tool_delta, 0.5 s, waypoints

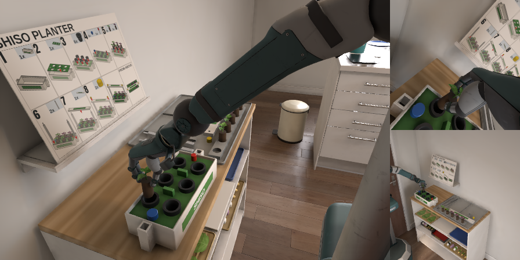R -139 433 499, -8 100 4, -90 -9 44, 21, tips 15 27 124, 21 65 125, 4 62 125. Base. Camera 1438, -2 51 86, 100 4 0

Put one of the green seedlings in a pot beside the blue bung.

R501497510500500500485t500504499i500499500m500497499 B500500500
